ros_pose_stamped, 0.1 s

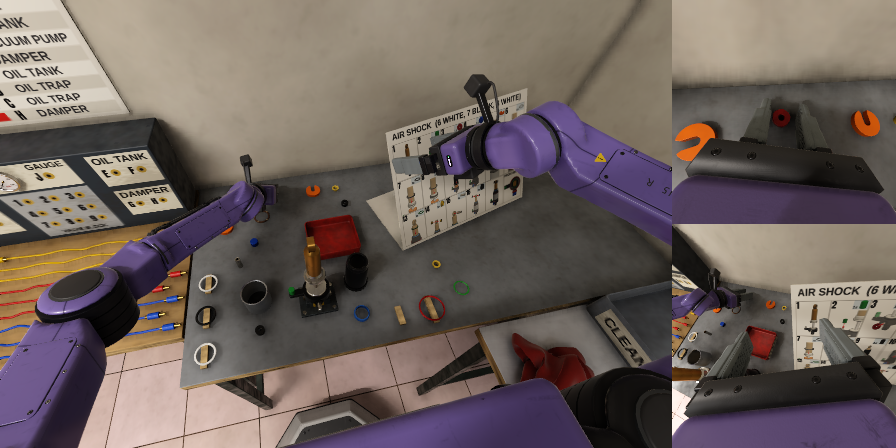R 517 -266 288, 71 34 -62, 43 -91 0, 94. L 759 46 22, 76 -22 -61, -28 -96 0, 36. Base. Camera 123 -16 651, 59 -13 -80, -22 -98 0
right_pose: {position: {x: 0.5173, y: -0.2663, z: 0.2881}, orientation: {x: -0.877, y: -0.195, z: -0.428, w: 0.097}}
right_gripper: {position: 0.0940}
left_pose: {position: {x: 0.7589, y: 0.0464, z: 0.0219}, orientation: {x: 0.889, y: -0.126, z: 0.435, w: 0.062}}
left_gripper: {position: 0.0362}
base: {forward: 0.0000, left: 0.0000, turn_left: 0.000}

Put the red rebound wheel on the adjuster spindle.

right_pose: {position: {x: 0.5171, y: -0.2662, z: 0.2881}, orientation: {x: -0.877, y: -0.195, z: -0.428, w: 0.097}}
left_pose: {position: {x: 0.7591, y: 0.0467, z: 0.0198}, orientation: {x: 0.889, y: -0.126, z: 0.435, w: 0.062}}
base: {forward: -0.0001, left: 0.0000, turn_left: 0.000}
